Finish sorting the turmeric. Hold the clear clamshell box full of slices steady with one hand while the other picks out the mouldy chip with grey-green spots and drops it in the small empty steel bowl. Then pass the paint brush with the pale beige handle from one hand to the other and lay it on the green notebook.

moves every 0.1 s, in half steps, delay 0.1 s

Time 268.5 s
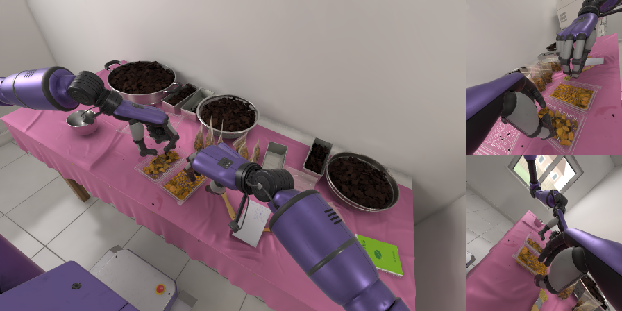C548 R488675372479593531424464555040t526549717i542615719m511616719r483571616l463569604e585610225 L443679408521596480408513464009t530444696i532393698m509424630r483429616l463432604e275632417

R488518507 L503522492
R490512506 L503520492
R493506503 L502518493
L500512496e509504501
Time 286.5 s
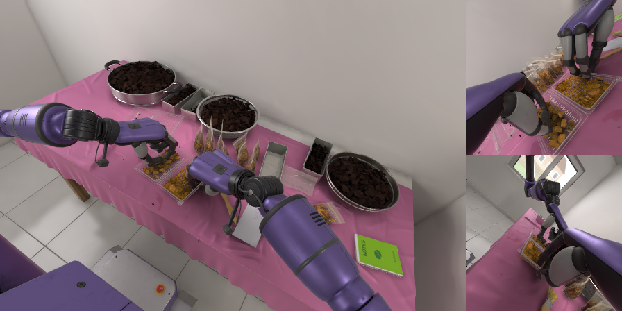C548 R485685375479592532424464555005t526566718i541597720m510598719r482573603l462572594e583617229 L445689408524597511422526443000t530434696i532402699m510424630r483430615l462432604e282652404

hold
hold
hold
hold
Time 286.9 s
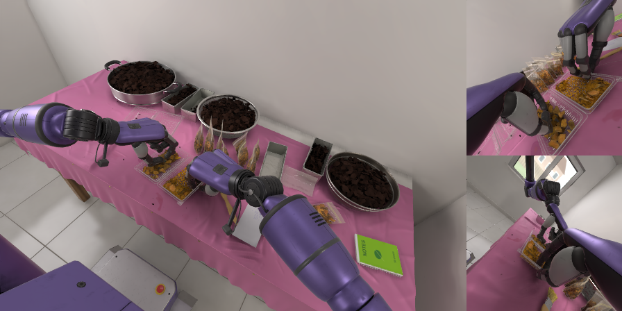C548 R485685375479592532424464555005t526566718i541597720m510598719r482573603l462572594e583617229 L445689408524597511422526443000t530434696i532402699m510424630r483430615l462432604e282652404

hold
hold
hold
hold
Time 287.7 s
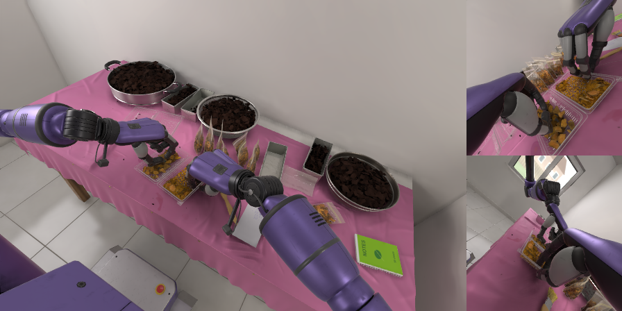C548 R485685375479592532424464555005t526566718i541597720m510598719r482573603l462572594e583617229 L445689408524597511422526443000t530434696i532402699m510424630r483430615l462432604e282652404

hold
hold
hold
Lt500501500i500499500
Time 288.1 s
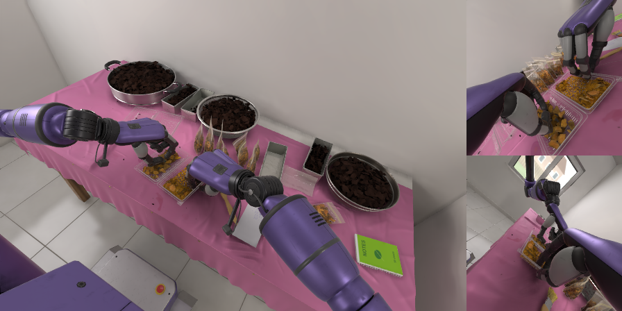C548 R485685375479592532424464555005t526566718i541597720m510598719r482573603l462572594e583617229 L445689408524597511422526443000t530434696i532402699m510424630r483430615l462432604e282652404

Lt500504499i499496499
Lt500504500
hold
hold
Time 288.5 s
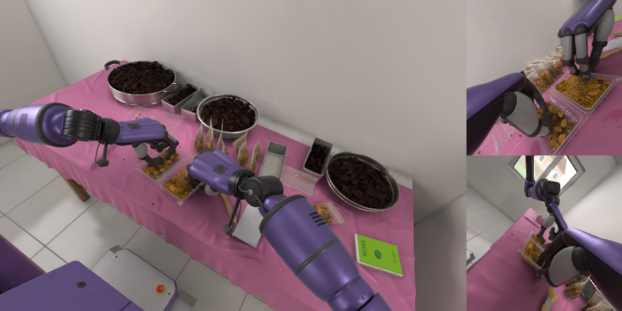C548 R485685375479592532424464555005t526566718i541597720m510598719r482573603l462572594e583617229 L445689408524597511422526443000t529437696i532399698m510424630r483430615l462432604e282652404

hold
hold
hold
hold
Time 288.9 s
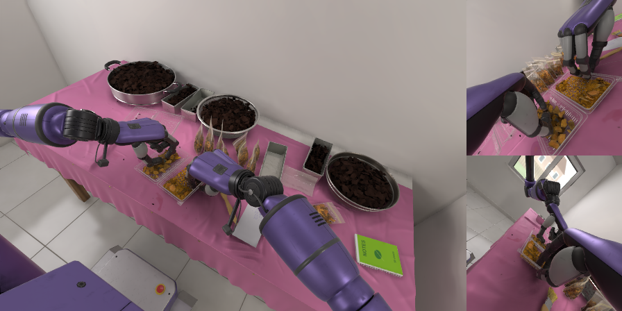C548 R485685375479592532424464555005t526566718i541597720m510598719r482573603l462572594e583617229 L445689408524597511422526443000t529438696i532398698m510424630r483430615l462432604e282652404

Lm499500500
Li501500500
hold
hold
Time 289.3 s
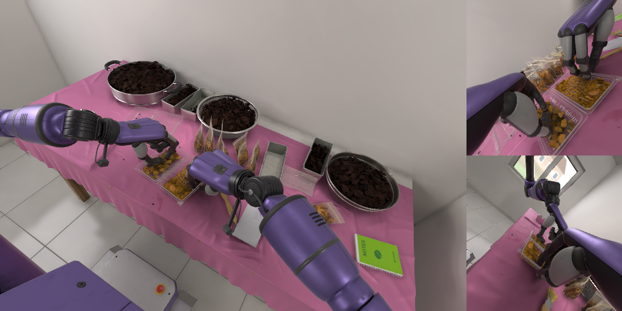C548 R485685375479592532424464555005t526566718i541597720m510598719r482573603l462572594e583617229 L445689408524597511422526443001t529438696i532398698m510424630r483430615l462432604e282652404

Lm499500500
Li501499501
hold
hold
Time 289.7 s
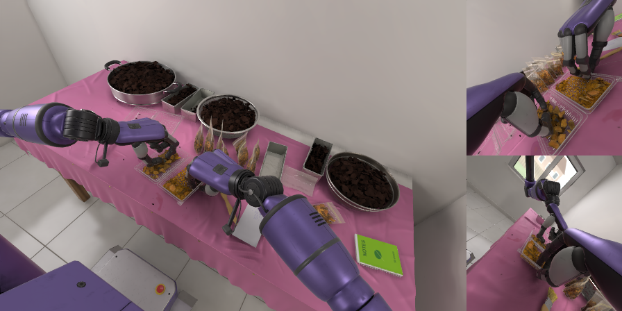C548 R485685375479592532424464555005t526566718i541597720m510598719r482573603l462572594e583617229 L445689408524597511422526443001t529438696i534398698m509424630r483430615l462432604e282652404

hold
Lm501500500
Li499500500
hold
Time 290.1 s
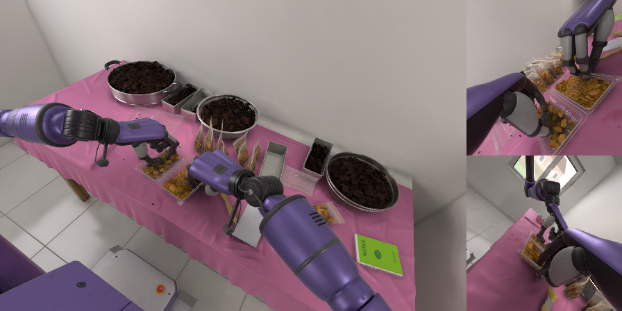C548 R485685375479592532424464555005t526566718i541597720m510598719r482573603l462572594e583617229 L445689408524597511422526443001t529438696i534398699m509424630r483430615l462432604e282652404

hold
hold
hold
Li499500500
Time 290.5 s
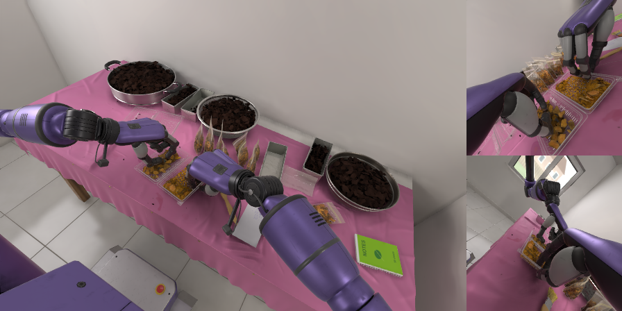C548 R485685375479592532424464555005t526566718i541597720m510598719r482573603l462572594e583617229 L445689408524597511422526442001t529438696i533398699m510424630r483430615l462432604e282652404

Lm501500500
hold
Li499500500
hold
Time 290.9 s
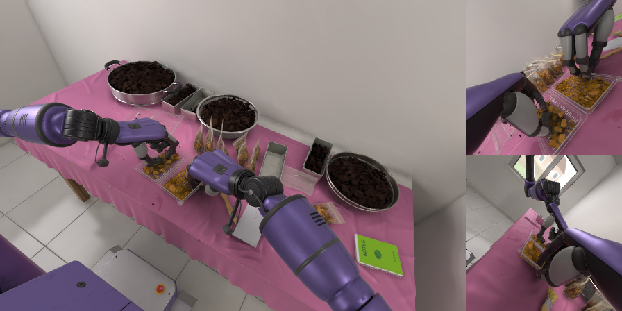C548 R485685375479592532424464555005t526566718i541597720m510598719r482573603l462572594e583617229 L445689408524597511422526442001t529438696i532397699m510424630r483430615l462432604e282652404

hold
hold
hold
hold
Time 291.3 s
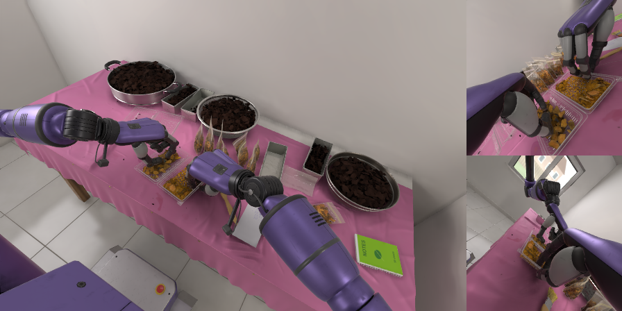C548 R485685375479592532424464555005t526566718i541597720m510598719r482573603l462572594e583617229 L445689408524597511422526442001t529438696i531397699m511424630r483430615l462432604e282652404

hold
hold
hold
hold
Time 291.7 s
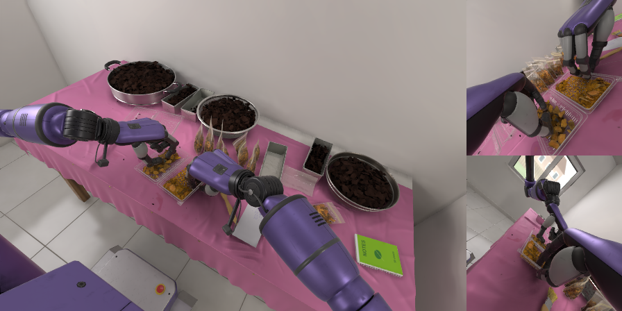C548 R485685375479592532424464555005t526566718i541597720m510598719r482573603l462572594e583617229 L445689408524597511422526443001t529438696i531397699m511424630r483430615l462432604e282652404

hold
hold
hold
hold
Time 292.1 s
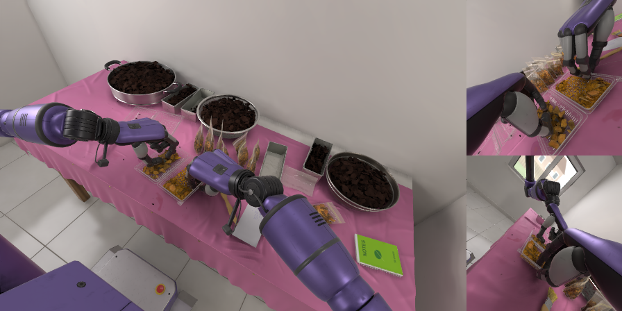C548 R485685375479592532424464555005t526566718i541597720m510598719r482573603l462572594e583617229 L445689408524597511422526443001t529438696i531397699m511424630r483430615l462432604e282652404

hold
hold
hold
hold
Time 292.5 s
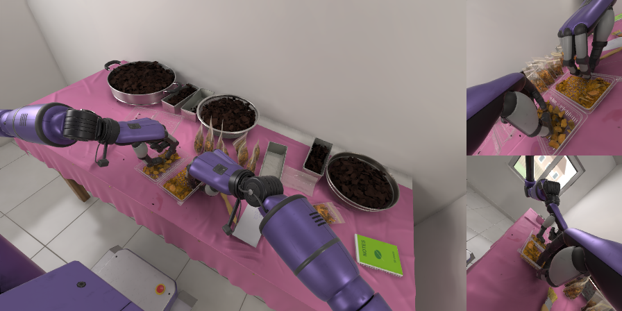C548 R485685375479592532424464555005t526566718i541597720m510598719r482573603l462572594e583617229 L445689408524597511422526443001t529438696i531397699m511424630r483430615l462432604e282652404

hold
hold
Rt499504499i499496499
hold
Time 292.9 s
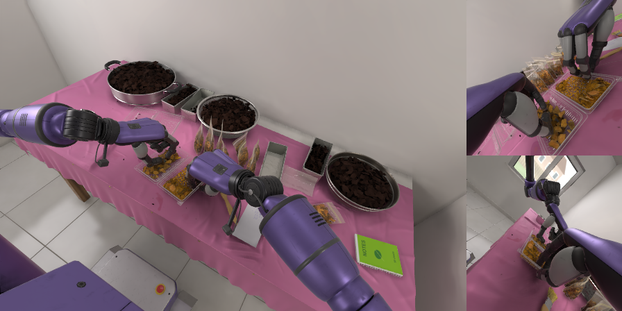C548 R485685375479592532424464555005t526566718i541597720m510598719r482573603l462572594e583617229 L445689408524597511422526443001t529438696i531397699m511424630r483430615l462432604e282652404

hold
hold
hold
hold
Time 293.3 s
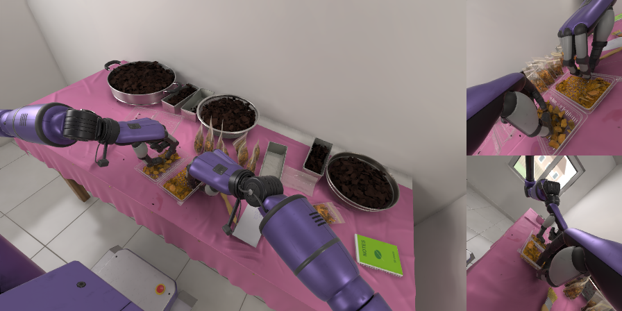C548 R485685375479592532424464555005t526565718i541597720m510598719r482573603l462572594e583617229 L445689408524597511422526443001t529438696i531397699m511424630r483430615l462432604e282652404

hold
hold
hold
hold
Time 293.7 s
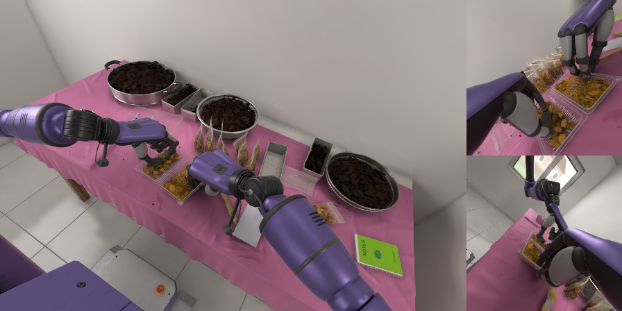C548 R485685375479592532424464555005t526565718i541597720m510598719r482573603l462572594e583617229 L445689408524597511422526443001t529438696i531397699m511424630r483430615l462432604e282652404

hold
hold
hold
Lm499500500
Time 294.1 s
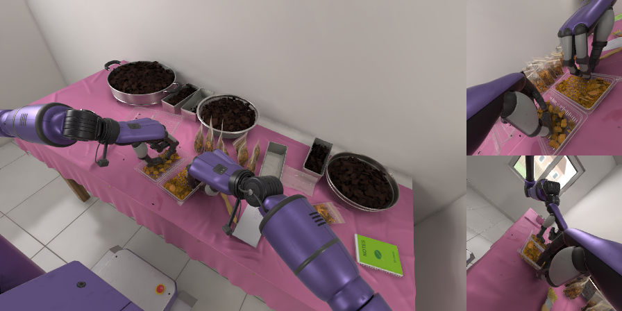C548 R485685375479592532424464555005t526565718i541597720m510598719r482573603l462572594e583617229 L445689408524597511422526443001t529438696i531397699m511424630r483430615l462432604e282652404

hold
hold
hold
L499500498498498505500i501500500
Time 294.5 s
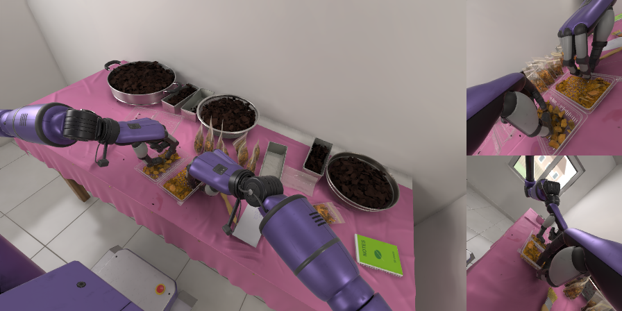C548 R485685375479592532424464555005t526565718i541597720m510598719r482573603l462572594e583617229 L445689408524597511422526443001t529438696i532397699m510424630r483430615l462432604e282652404

L499500496496496512500
L501500497496494517500
L501500497496492519500
L499500498496496517500
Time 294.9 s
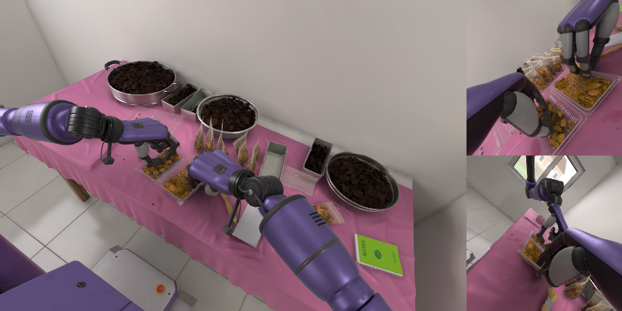C548 R485685375479592532424464555005t526565718i541597720m510598719r482573603l462572594e583617229 L444690408515598509423517439001t529438696i533397699m510424630r483430615l462432604e288652406

L501500497494500513500
L502500499495500508500
L502502499498500505500
Rt501505498 L500502500499500503500
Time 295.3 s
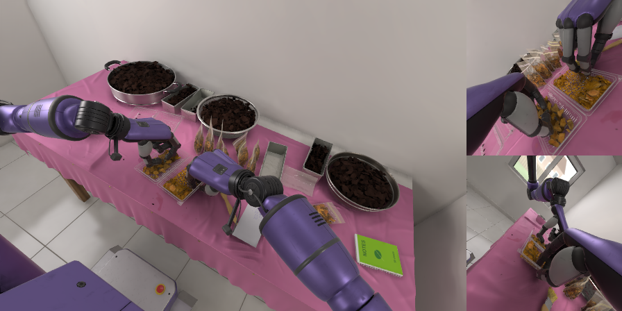C548 R485685375479592532424464555005t526565718i541596720m510598719r482573603l462572594e583617229 L444690408507600505423508437001t529438696i533398699m510424630r483430615l462432604e296651408

L499500498499500503500
L499500498
Li499500500
hold
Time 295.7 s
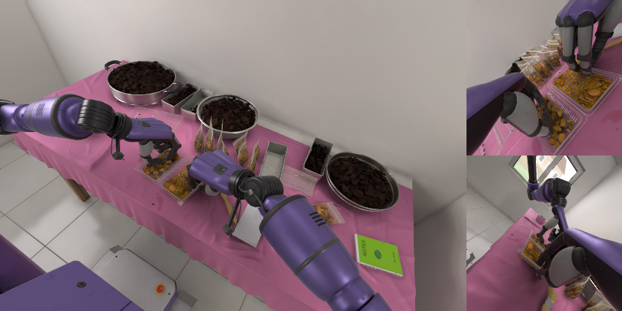C548 R485685375479592532424464555005t526566717i541597720m510598719r482573603l462572594e583617229 L444691408505600504422506437001t529438696i533398699m510424630r483430615l462432604e297651409

hold
hold
hold
hold
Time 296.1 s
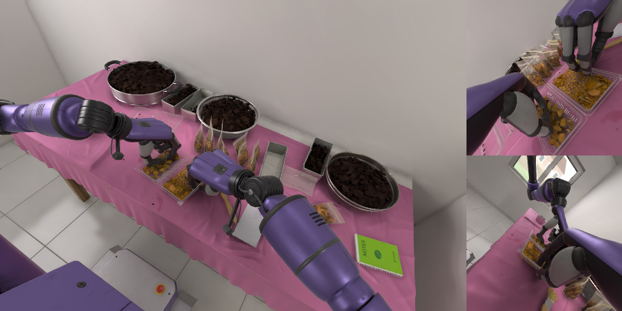C548 R485685375479592532424464555005t526565717i541596720m510598719r482573603l462572594e583617229 L444691408505600504422507437001t529438696i532398698m510424630r483430615l462432604e297651409

hold
hold
hold
hold
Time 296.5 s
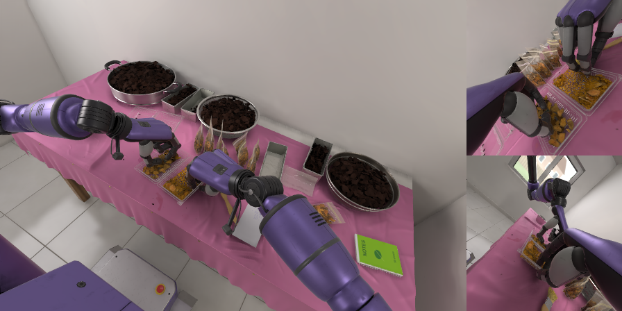C548 R485685375479592532424464555005t526565717i541596720m510598719r482573603l462572594e583617229 L444691408505600504422507437001t529438696i532398698m510424630r483430615l462432604e297651409

Lt500499499i501500499
hold
Li501500500
Lt500501500i499500500
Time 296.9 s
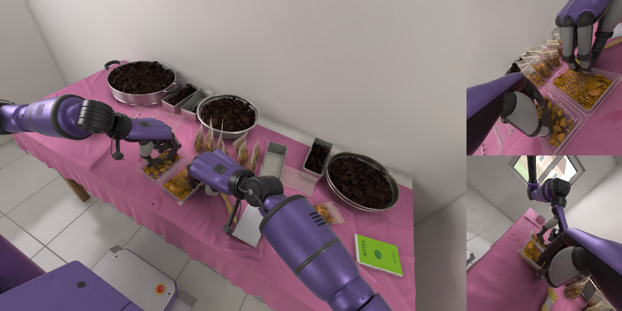C548 R485685375479592532424464555005t526565717i541596720m510598719r482573603l462572594e583617229 L444691408505600504422507437000t530437695i533398698m510424630r483430615l462432604e297651409

hold
Li499500500
hold
hold
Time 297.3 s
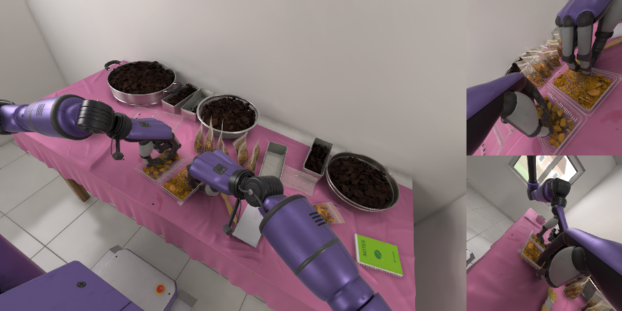C548 R485685375479592532424464555005t526565717i541596720m510598719r482573603l462572594e583617229 L444691408505600504422507437001t529438695i532398698m510424630r483430615l462432604e297651409

hold
hold
Li501500500
Lm499500500
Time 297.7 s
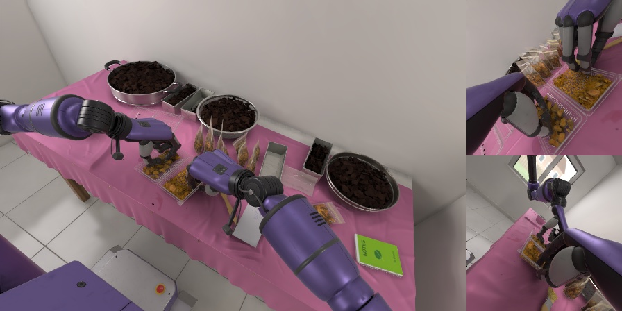C548 R485685375479592532424464555005t526565717i541596720m510598719r482573603l462572594e583617229 L444691408505600504422507437001t529438695i532398698m510424630r483430615l462432604e297651409

hold
hold
hold
hold
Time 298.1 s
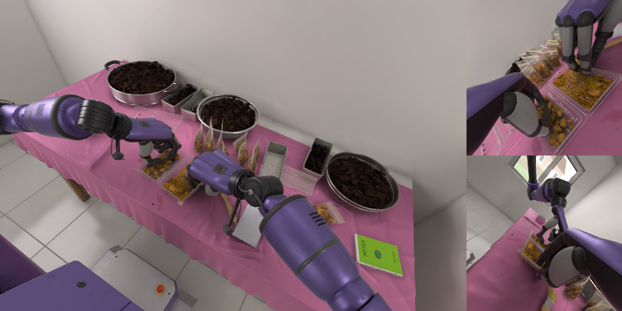C548 R485685375479592532424464555005t526565717i541596720m510598719r482573603l462572594e583617229 L444691408505600504422507437001t529438695i533398698m509424630r483430615l462432604e297651409

hold
hold
hold
hold
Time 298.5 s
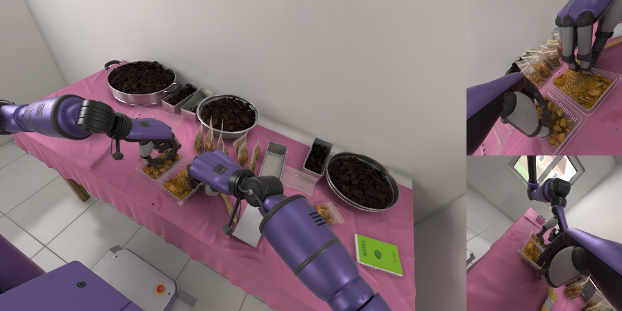C548 R485685375479592532424464555005t526565717i541596720m510598719r482573603l462572594e583617229 L444691408505600504422507437001t529438695i533398698m509424630r483430615l462432604e297651409

hold
hold
hold
Rt501504499
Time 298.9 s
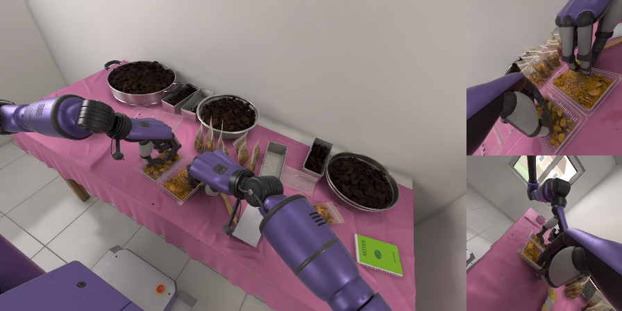C548 R485685375479592532424464555005t526565717i541596720m510598719r482573603l462572594e583617229 L444691408505600504422507437001t529438695i533398698m509424630r483430615l462432604e297651409

hold
hold
hold
hold
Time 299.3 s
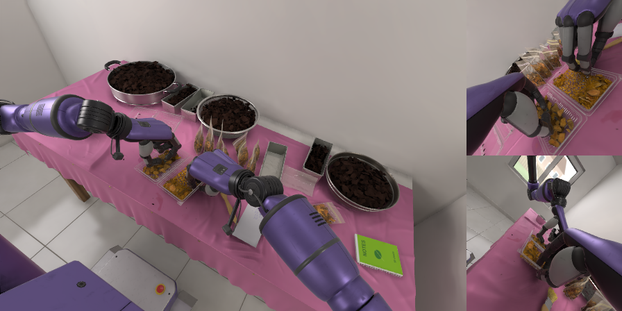C548 R485685375479592532424464555005t526565717i541596720m510598719r482573603l462572594e583617229 L444691408505600504422507437001t529438695i533398698m509424630r483430615l462432604e297651409

hold
hold
Li499500500
hold
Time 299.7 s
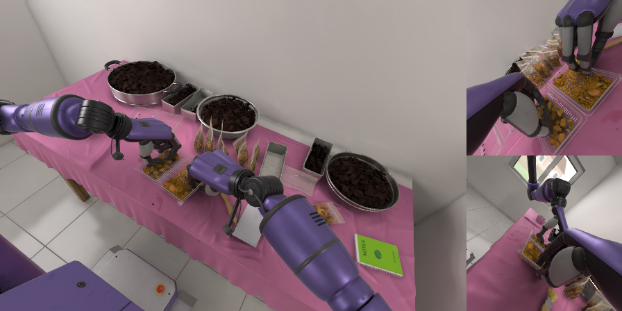C548 R485685375479592532424464555005t526565717i541596720m510598719r482573603l462572594e583617229 L444691408505600504422507437001t529438695i533398698m509424630r483430615l462432604e297651409

hold
hold
hold
hold
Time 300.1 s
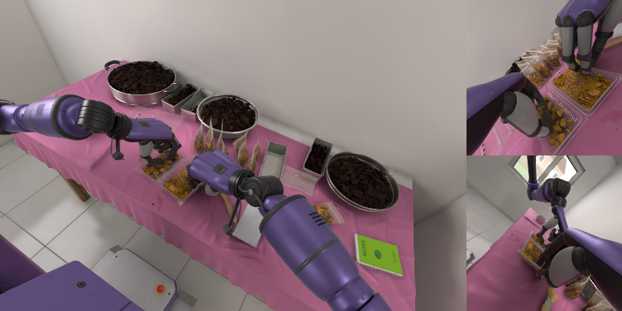C548 R485685375479592532424464555005t526565717i541596720m510598719r482573603l462572594e583617229 L444691408505600504422507437001t529438695i533398698m509424630r483430615l462432604e297651409

hold
Li501500500
Lm499500500
Lm500499500
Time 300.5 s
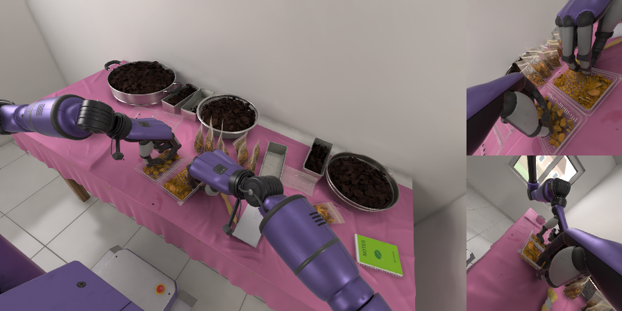C548 R485685375479592532424464555005t526565717i541596720m510598719r482573603l462572594e583617229 L444691408505600504422507437001t529438695i533398698m509424630r483430615l462432604e297651409

hold
Lm501500500
hold
hold
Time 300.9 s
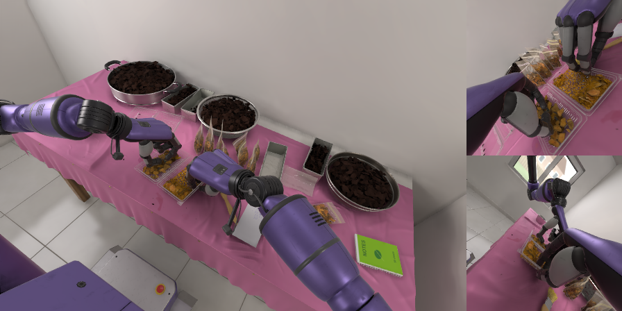C548 R485685375479592532424464555005t526565717i541596720m510598719r482573603l462572594e583617229 L444691408505600504422507437001t529438695i534398698m509424630r483430615l462432604e297651409

Li499500500
hold
hold
hold
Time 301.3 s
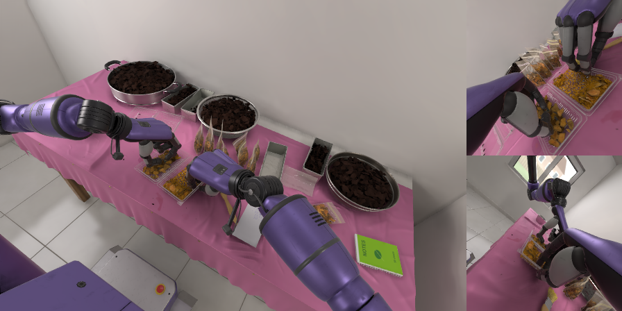C548 R485685375479592532424464555005t526565717i541596720m510598719r482573603l462572594e583617229 L444691408505600504422507437001t529438695i533398698m509424630r483430615l462432604e297651409

hold
hold
hold
hold
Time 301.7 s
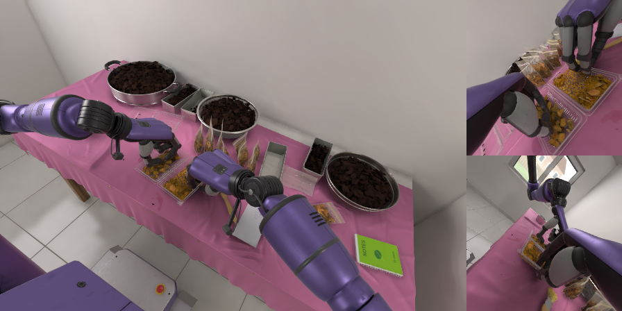C548 R485685375479592532424464555005t526565717i541596720m510598719r482573603l462572594e583617229 L444691408505600504422507437001t529438695i533398698m509424630r483430615l462432604e297651409

Li499500500m501500500
hold
hold
Li499501500
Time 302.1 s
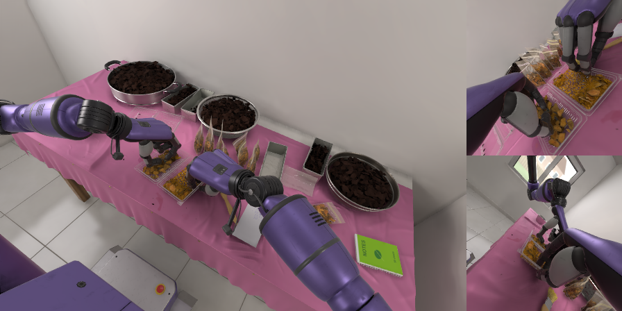C548 R485685375479592532424464555005t526565717i541596720m510598719r482573603l462572594e583617229 L444691408505600504422507437001t529438695i532397698m510424629r483430615l462432604e297651409

hold
hold
hold
hold
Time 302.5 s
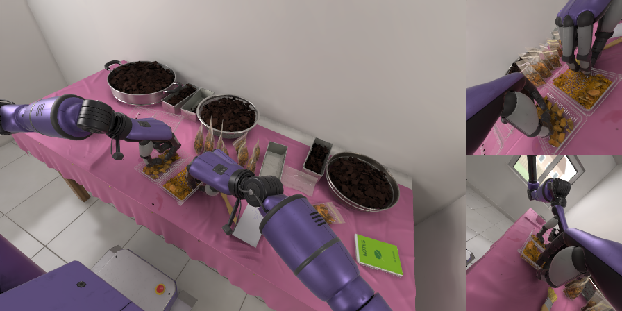C548 R485685375479592532424464555005t526565717i541596720m510598719r482573603l462572594e583617229 L444691408505600504422507437001t529438695i531398698m511424629r483430615l462432604e297651409

hold
hold
hold
Li501500500m499500501
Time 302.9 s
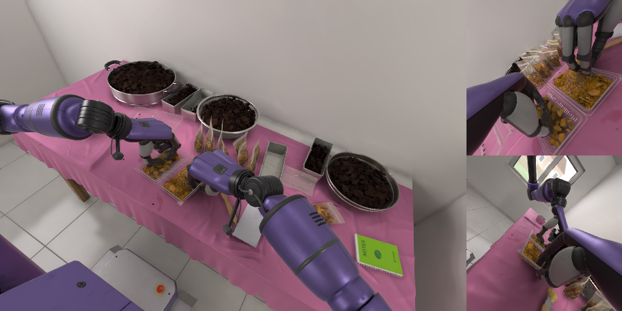C548 R485685375479592532424464555005t526565717i541596720m510598719r482573603l462572594e583617229 L444691408505600504422507437001t529438695i531398698m511424629r483430615l462432604e297651409

hold
hold
hold
hold
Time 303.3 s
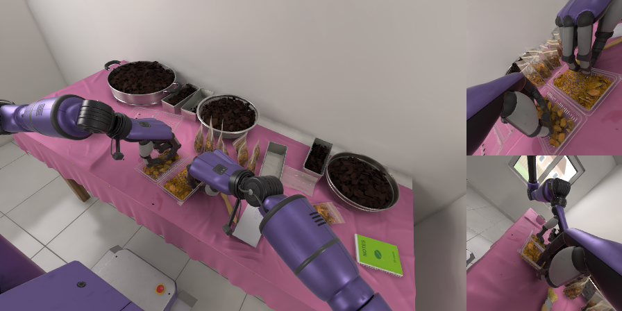C548 R485685375479592532424464555005t526565717i541596720m510598719r482573603l462572594e583617229 L444691408505600504422507437001t529438695i532398698m510424630r483430615l462432604e297651409

hold
hold
hold
hold
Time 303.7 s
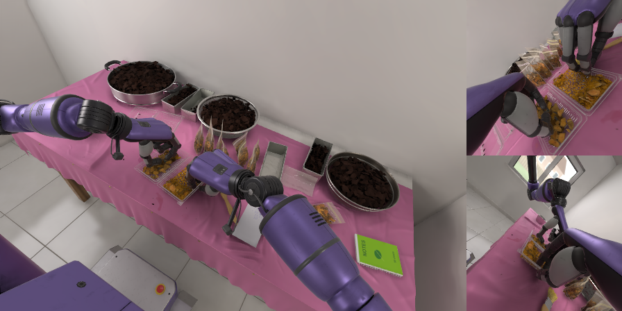C548 R485685375479592532424464555005t526565717i541596720m510598719r482573603l462572594e583617229 L444691408505600504422507437001t529438695i532398698m510424630r483430615l462432604e297651409

hold
hold
hold
hold
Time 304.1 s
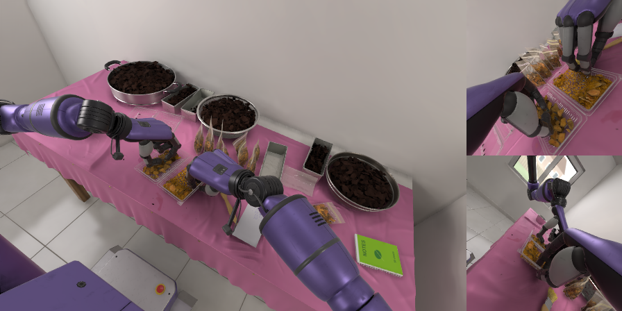C548 R485685375479592532424464555005t526565717i541596720m510598719r482573603l462572594e583617229 L444691408505600504422507437001t529438695i532398698m510424630r483430615l462432604e297651409

hold
hold
hold
hold
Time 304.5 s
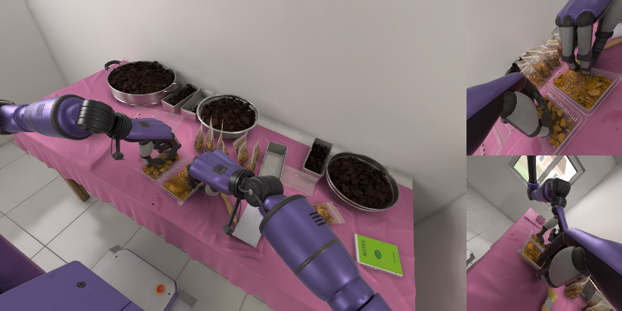C548 R485685375479592532424464555005t526565717i541596720m510598719r482573603l462572594e583617229 L444691408505600504422507437001t529438695i532398698m510424630r483430615l462432604e297651409

hold
hold
hold
hold
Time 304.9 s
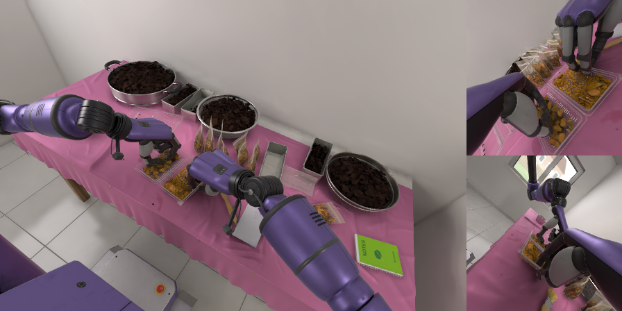C548 R485685375479592532424464555005t526565717i541596720m510598719r482573603l462572594e583617229 L444691408505600504422507437001t529438695i532398698m510424630r483430615l462432604e297651409

hold
hold
hold
hold
